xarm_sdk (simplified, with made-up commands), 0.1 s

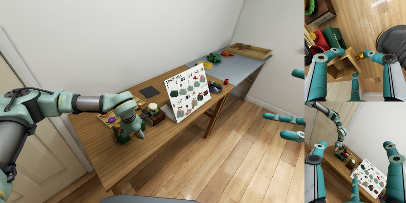R 361 -291 462, 44 90 -7, 90 -43 9, 142, tips 0 -82 147, 71 41 147, -71 41 147. L 492 118 155, 23 -4 -97, -58 -81 -10, 56, tips 0 32 146, 33 -19 146, -34 -19 146. Base. Camera 111 5 670, 77 6 -63, 7 -100 0
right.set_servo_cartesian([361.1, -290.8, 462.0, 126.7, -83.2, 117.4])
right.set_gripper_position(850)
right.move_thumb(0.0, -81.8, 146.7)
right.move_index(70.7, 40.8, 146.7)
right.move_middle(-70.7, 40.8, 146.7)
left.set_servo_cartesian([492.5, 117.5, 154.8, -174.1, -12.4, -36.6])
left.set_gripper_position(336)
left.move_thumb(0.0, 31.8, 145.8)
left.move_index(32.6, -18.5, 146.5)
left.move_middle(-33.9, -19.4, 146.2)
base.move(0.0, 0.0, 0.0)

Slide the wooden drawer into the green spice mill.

right.set_servo_cartesian([361.1, -290.9, 462.0, 126.2, -83.2, 117.9])
right.move_middle(-70.7, 40.8, 146.8)
left.set_servo_cartesian([496.0, 73.6, 107.2, -176.9, -6.8, -42.6])
left.set_gripper_position(244)
left.move_thumb(0.0, 29.2, 144.9)
left.move_index(15.6, -15.5, 141.5)
left.move_middle(-15.9, -16.2, 142.1)
base.move(-0.1, 0.0, 0.0)
